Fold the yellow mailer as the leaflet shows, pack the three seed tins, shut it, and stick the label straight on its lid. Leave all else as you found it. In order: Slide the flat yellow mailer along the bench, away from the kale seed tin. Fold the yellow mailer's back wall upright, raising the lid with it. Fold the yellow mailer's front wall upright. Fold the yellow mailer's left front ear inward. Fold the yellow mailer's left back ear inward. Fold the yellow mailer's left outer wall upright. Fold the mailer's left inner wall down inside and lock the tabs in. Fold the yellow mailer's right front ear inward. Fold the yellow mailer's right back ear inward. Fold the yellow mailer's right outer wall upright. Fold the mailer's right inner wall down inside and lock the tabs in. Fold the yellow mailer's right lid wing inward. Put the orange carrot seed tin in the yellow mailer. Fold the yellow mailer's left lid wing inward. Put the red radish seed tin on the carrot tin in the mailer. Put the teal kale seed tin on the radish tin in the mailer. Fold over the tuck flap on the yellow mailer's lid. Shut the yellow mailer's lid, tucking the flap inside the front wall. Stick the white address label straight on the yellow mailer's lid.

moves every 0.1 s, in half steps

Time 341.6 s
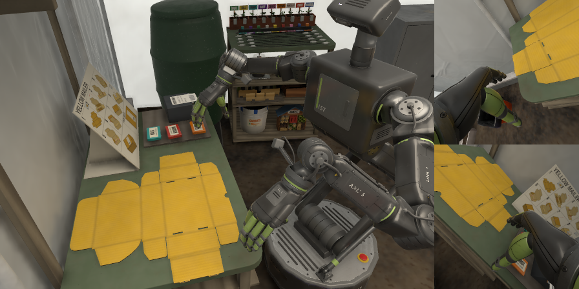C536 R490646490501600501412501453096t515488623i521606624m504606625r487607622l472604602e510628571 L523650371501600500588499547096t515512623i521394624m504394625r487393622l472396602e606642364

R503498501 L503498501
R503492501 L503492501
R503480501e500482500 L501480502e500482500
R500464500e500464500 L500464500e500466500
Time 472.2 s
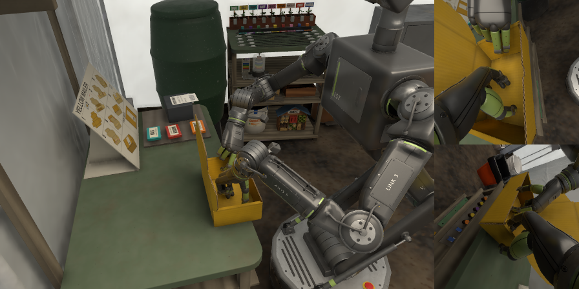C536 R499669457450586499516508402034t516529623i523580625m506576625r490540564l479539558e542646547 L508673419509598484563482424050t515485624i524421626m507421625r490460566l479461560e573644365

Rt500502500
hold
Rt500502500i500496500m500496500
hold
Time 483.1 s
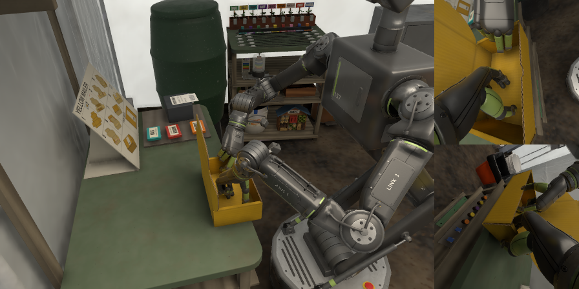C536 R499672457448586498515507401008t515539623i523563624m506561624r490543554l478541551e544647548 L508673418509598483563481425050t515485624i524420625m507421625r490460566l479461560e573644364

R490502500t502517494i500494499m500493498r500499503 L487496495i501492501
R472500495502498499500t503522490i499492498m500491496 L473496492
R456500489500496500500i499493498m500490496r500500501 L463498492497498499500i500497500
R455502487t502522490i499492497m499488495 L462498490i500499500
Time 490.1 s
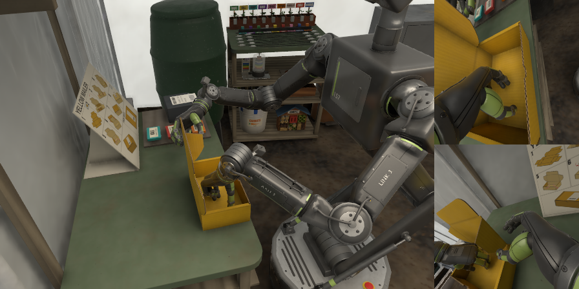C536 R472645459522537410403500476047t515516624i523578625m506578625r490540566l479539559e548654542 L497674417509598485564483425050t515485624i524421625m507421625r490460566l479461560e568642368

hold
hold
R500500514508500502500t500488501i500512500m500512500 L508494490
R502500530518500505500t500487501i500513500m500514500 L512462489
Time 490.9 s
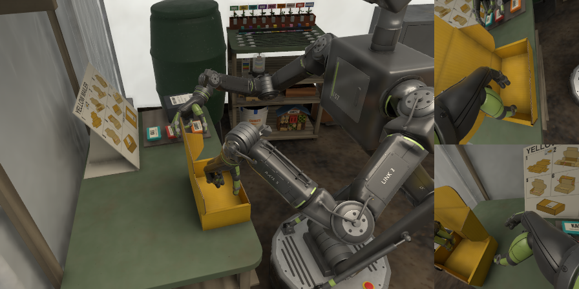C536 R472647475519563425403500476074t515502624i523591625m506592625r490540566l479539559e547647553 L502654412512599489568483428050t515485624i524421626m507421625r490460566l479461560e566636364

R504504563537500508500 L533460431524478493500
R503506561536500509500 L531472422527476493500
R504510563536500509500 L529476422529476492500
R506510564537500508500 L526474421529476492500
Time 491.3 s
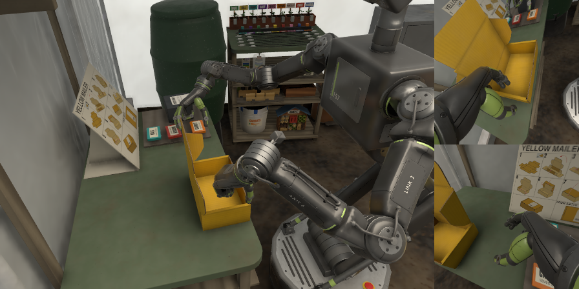C536 R472650489514582445403500476074t515502624i523591625m506592625r490540566l479539559e548640562 L508648396517598512579493439050t515485624i524421625m507421625r490460566l479461560e577636353

R504512565536502507500 L524472422527476493500
R504512565536502507500 L519476426527476493500e545502476
R504512565537500508500 L507482439529476492500
R503512564536500509500 L495490455529476492500
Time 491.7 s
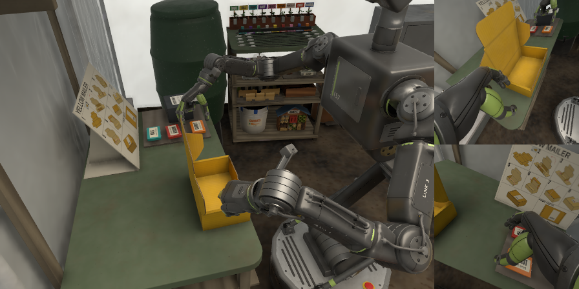C536 R473654505508595469403501477074t515502624i523591625m506592625r490540566l479539559e550633569 L511643383517592536589501454050t515485624i524421625m507421625r490460566l479461560e587637348

R503516564536502509500 L488496465529478492500
R503518564536502509500 L482500471529478492500
R504526558535502508500 L480504478529478492500
R504538551531502506500 L477506482529478492500
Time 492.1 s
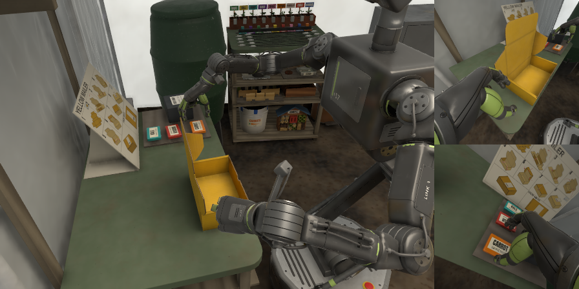C536 R473659519501600495402500478074t515502624i523591625m506592625r490540566l479539559e553629574 L507643378515580558595504470050t515485624i524421625m507421625r490460566l479461560e589639348

R504548531517500503500 L477508484530478491500
R502548510506500501500 L477506484530478491500
R501530502 L475508485529478492500
R502510499 L471508486530478494500
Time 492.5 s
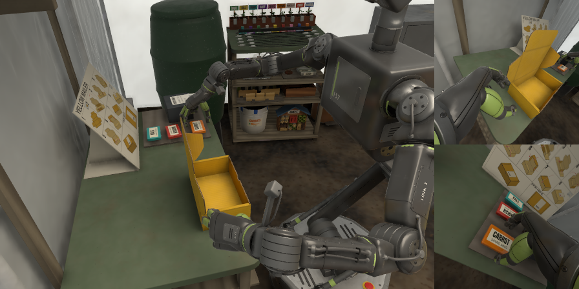C536 R473668522501600500402501479074t515502624i523591625m506592625r490540566l479539559e556630574 L500645375508564576599503488050t515485624i524421625m507421625r490460566l479461560e588642351

L465508488530478494500
L453508489530478494500
L431506492529480497500
L412504495529482499500
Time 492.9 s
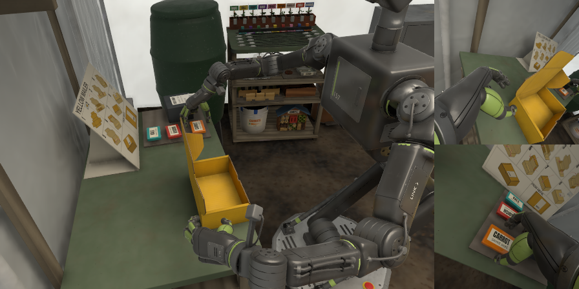C536 R473668522501600500402501479074t515502624i523591625m506592625r490540566l479539559e556630574 L487646373497544589600500503050t515485624i524421625m507421625r490460566l479461560e583644356

L414502499523484501500
L432502501517488500500
R503496501 L464500501508494502500
L490498500
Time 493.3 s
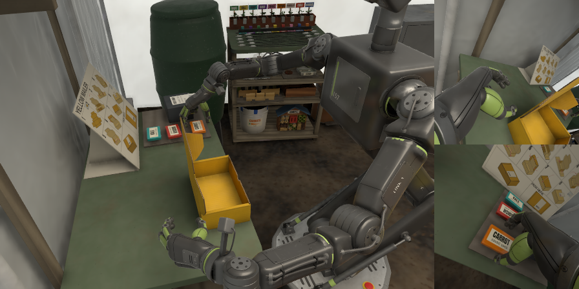C536 R473668522501600500402501479074t515502624i523591625m506592625r490540566l479539559e556630574 L474646373491534593599500510050t515485624i524421625m507421625r490460566l479461560e571640362

hold
L503496498500498500500
L503498501
hold
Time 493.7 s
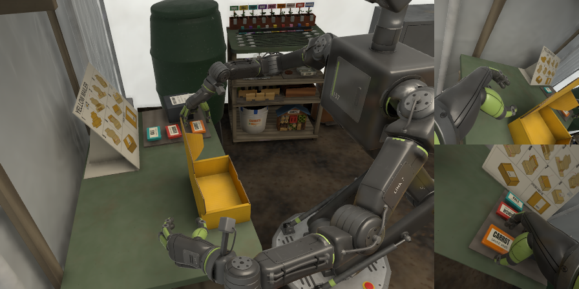C536 R473668522501600500402501479074t515502624i523591625m506592625r490540566l479539559e556630575 L475646373490534593599500511050t515485624i524421625m507421625r490460566l479461560e571640362

hold
hold
R503496501 L503496498
hold
hold
R503498501 L502498499
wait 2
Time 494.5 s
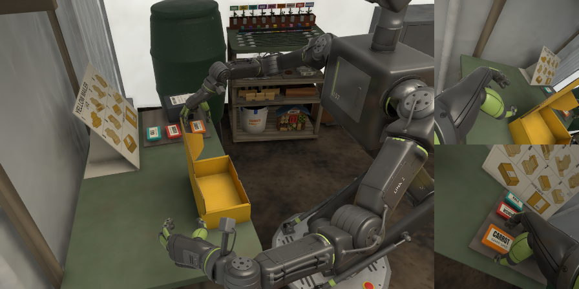C536 R473667522501600500402501479074t515502624i523591625m506592625r490540566l479539559e556630575 L475646373490534593599500511050t515485624i524421625m507421625r490460566l479461560e571640362

R502518499500496500500t500513500i500488500m500488500
R503536498500494500500
R503528498t500512500i500489500m500488500
Rt500503500i500499500m500498500
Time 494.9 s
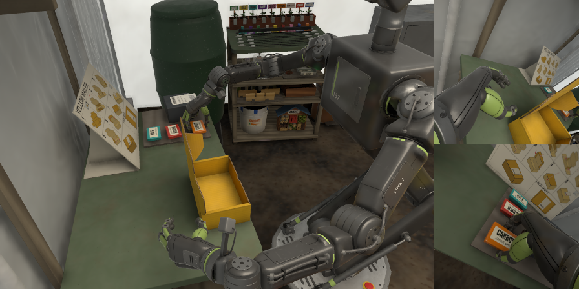C536 R473673522501600500403501476052t515513624i523580625m506580626r490540566l479539559e557632574 L475646373490534593599500511050t515485624i524421625m507421625r490460566l479461560e571640362

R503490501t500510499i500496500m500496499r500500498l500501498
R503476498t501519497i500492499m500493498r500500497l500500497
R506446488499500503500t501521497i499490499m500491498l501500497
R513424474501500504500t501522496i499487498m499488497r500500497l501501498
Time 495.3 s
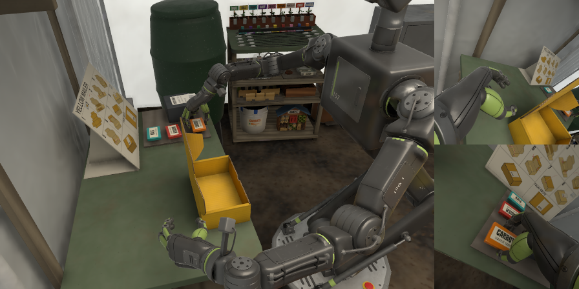C536 R473667521500600500403500476050t515515624i524580626m507580625r490540563l479539557e556630575 L474646373490534593599500511050t515485624i524421625m507421625r490460566l479461560e571640362

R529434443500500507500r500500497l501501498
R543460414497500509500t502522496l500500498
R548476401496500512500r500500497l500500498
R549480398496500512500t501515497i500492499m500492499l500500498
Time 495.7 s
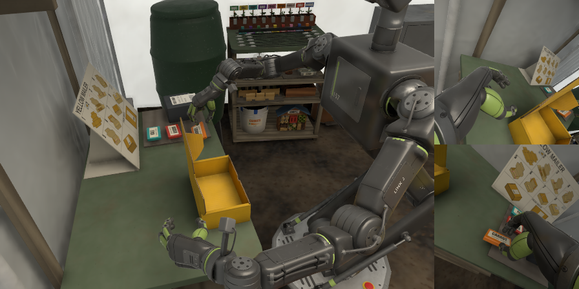C536 R481657505493600498403493476021t517533621i523569624m506570623r491540560l479540554e552633570 L475646373490534593599500511050t515485624i524421625m507421625r490460566l479461560e571640362

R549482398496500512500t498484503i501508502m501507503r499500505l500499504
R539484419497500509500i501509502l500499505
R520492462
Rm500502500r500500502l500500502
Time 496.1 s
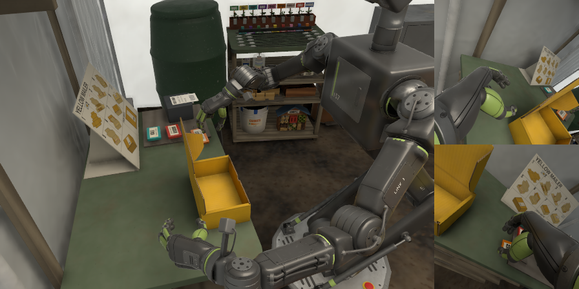C536 R488654488486599496404486476042t515519624i524576626m506576626r490540565l479539558e548640561 L475646372490534593599500511050t515485624i524421625m507421625r490460566l479461560e571640362

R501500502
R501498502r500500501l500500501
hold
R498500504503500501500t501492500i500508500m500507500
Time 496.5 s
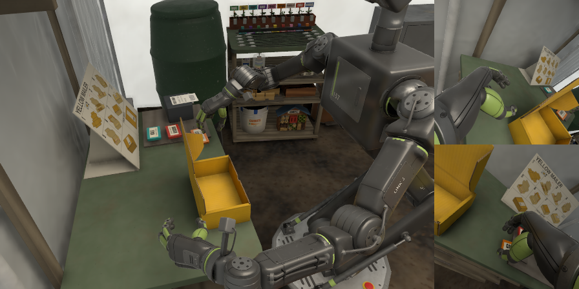C536 R488654488486599496404486476044t514517624i524576626m506576625r490540566l478539559e548640561 L475646373490534593599500511050t515485624i524421625m507421625r490460566l479461560e571640362

R488506518509498499500t501485500i500515500m500515500
R473512535517494496500
R460516552523492491500t500492500
R458524558528490491500
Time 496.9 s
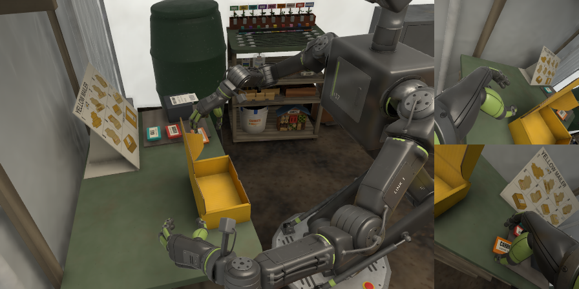C536 R483657496490599507404492471072t515503624i524590626m506591625r490540566l478539559e546637562 L475646373490534593599500511050t515485624i524421625m507421625r490460566l479461560e571640362

R465534551524492493500
R475540534517494496500
R488542518509496499500
R499538506
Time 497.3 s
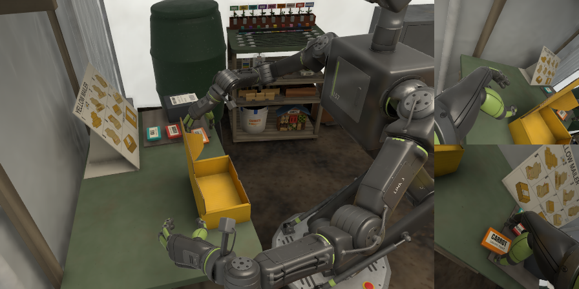C536 R477666504493598520406500466074t515502624i524591626m506591625r490540566l478539559e547635564 L475646373490534593599500511050t515485624i524421625m507421625r490460566l479461560e571640362

R501520502
hold
hold
R502514496t500502500i500499500m500498500
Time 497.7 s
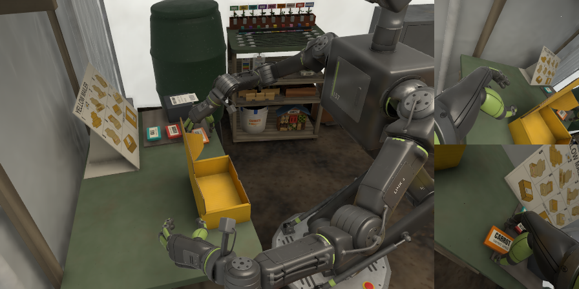C536 R477669504493598520406500466074t515502624i524591626m506591625r490540566l478539559e547636564 L475646373490534593599500511050t515485624i524421625m507421625r490460566l479461560e571640362

R504532495497500499500t500512500i500489500m500488500
R505530497
R503520501t500511500i500490500m500489500
R502508499t500503500
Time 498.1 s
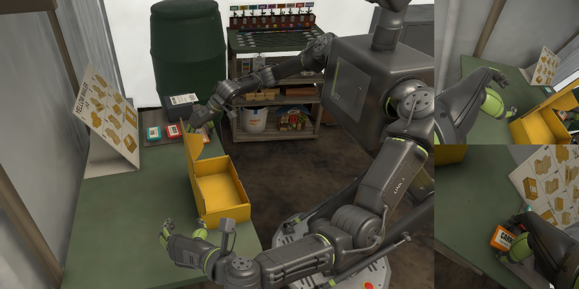C536 R477675504493598519406500466053t515512625i524580626m506580625r490540566l478539559e549639563 L475646373490534593599500511050t515485624i524421625m507421625r490460566l479461560e571640362

Ri500499500m500499500
Rt501511499i499496499m500496499r500501498l501501498
Rt502520497i499492499m500492498r500500497
Rt502521497i499491499m500490498r500500497l501501497
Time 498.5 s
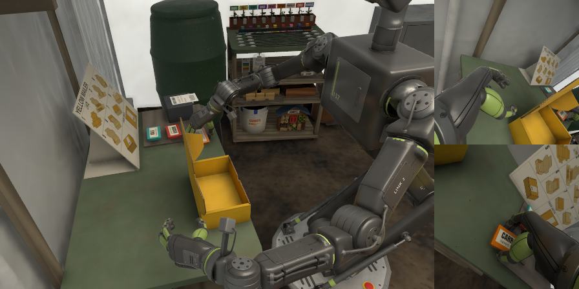C536 R477675503493598519406500466050t515514624i523579625m506579625r490540564l479540558e549639563 L475646373490534593599500511050t515485624i524421625m507421625r490460566l479461560e571640362

Rt502523496i499488498m500488497r500500497
Rr500500497l500500498
Rm499488497r500500497l500500498
R501494502r500500497l500500498
R501470502
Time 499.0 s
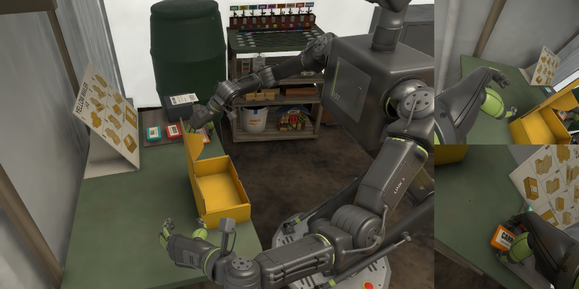C536 R477675503493598519406500466050t515514624i523578625m506578625r490540560l479540554e549639563 L475646373490534593599500511050t515485624i524421625m507421625r490460566l479461560e571640362

R503444498t501522497r500501497l500501498
R514428478495500503500
R527426455490502507500
R541442433484504509500t501521496i500490499m500490498r500501499l500501498
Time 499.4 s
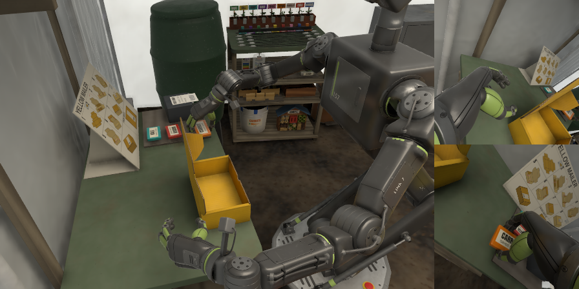C536 R480662499491598516406497467050t515513625i523578625m506578625r490541557l478541552e546637562 L475646373490534593599500511050t515485624i524421625m507421625r490460566l479461560e571640362

R552460420481506511500t501520497i500491499
R556470415481508511500t501519497m500491498r500501499e488528458
R553474412480508509500t501518497r500501499
R549476410481506508500i499491499
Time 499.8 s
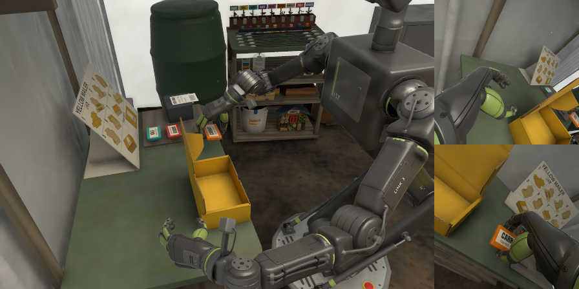C536 R491654480484599502405485473050t515513625i524578625m506578625r490542556l478542551e543642552 L475646373490534593599500511050t515485624i524421625m507421625r490460566l479461560e571640362

R546482408486504507500r499501500
R538488403492502506500
R530494399t501519497
R527498399
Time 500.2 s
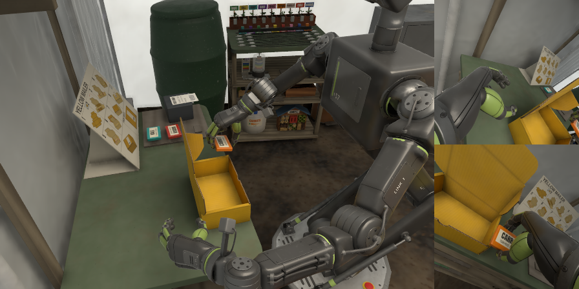C536 R499652458480598495405479477050t515513624i524578625m506578625r489543556l478542551e539648533 L475646372490534593599500511050t515485624i524421625m507421625r490460566l479461560e571640362

R524498398e478500398
R513500399500500493500e479490400
R495504399503500486500
R472514407504500478500
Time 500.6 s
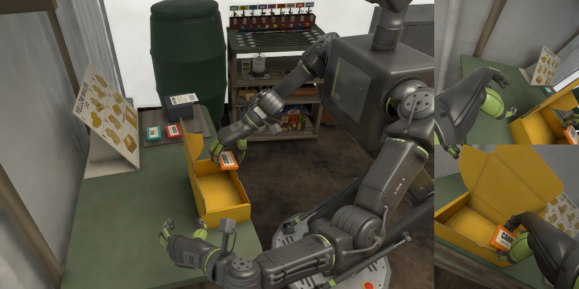C536 R501653436485599497404484477050t515514624i524578625m506578625r489543556l478542551e535647510 L475646372490534593599500511050t515485624i524421625m507421625r490460566l479461560e571640362

R456528419505498472500e474456428
R463556450504498478500e484472467
R480580482500500490500e508508497
R494580499
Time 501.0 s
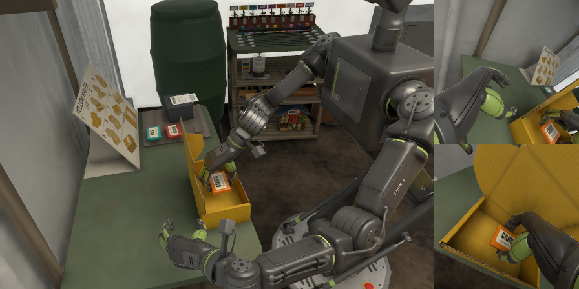C536 R495664423500600500403500476050t515514624i524578625m506578625r489543556l478542551e533643500 L474646372490534593599500511050t515485624i524421625m507421625r490460566l479461560e571640362

R501562504
R501540504
R499526503500500500500
R501512502
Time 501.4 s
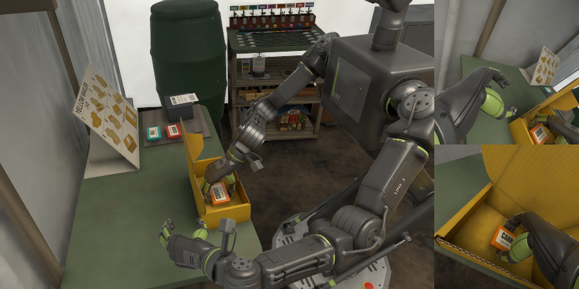C536 R495675423500600500403500476050t515514624i524578625m506578625r489543556l478542551e536647502 L475646372490534593599500511050t515485624i524421625m507421625r490460566l479461560e571640362

hold
hold
R502510503
R502518503 L500498507
R501520504 L489498527
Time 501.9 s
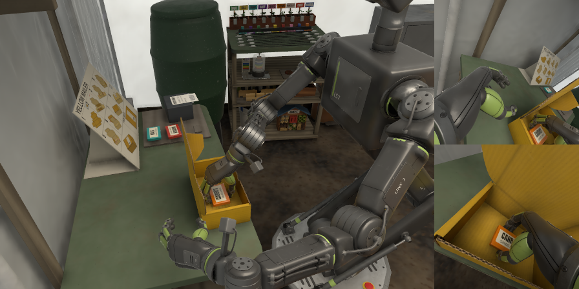C536 R495675423500600499403500476050t515513624i524578625m506578625r489543556l478542551e536647502 L475646373490534593599500511050t515485624i524421625m507421625r490460566l479461560e571640362

L484500543500502500500
Rt502521497i499490499m500490498 L506498544
R503520505 L535498537
L553498531500494500500
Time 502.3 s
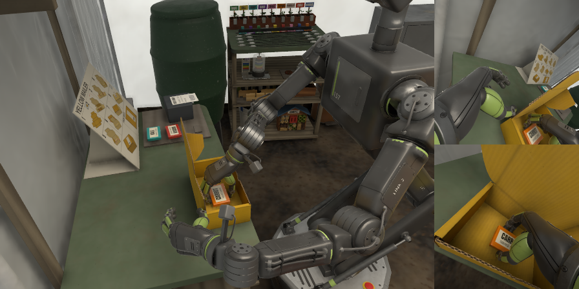C536 R494675423500600499403500476050t515512624i523577625m506577625r489543556l478542551e536647502 L476646381490534593599500510050t515485624i524421625m507421625r490460566l479461560e574645364

L555496537500488500500
L547496550500484500500
L530496562500482500500t501503501
L507496570503488501500t502505501
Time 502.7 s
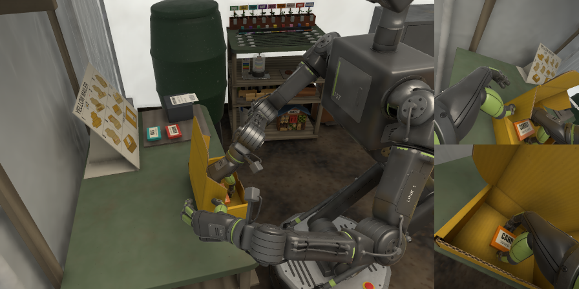C536 R494675423500600499403500476050t514512624i523577625m506577625r489543556l478542551e536647502 L485646390480535591598500522046t513482624i524421625m507421625r490460566l479461560e589655365

L483496570t503506501
L462498561t503505500
L449500545t503503500
L447500525t503501500
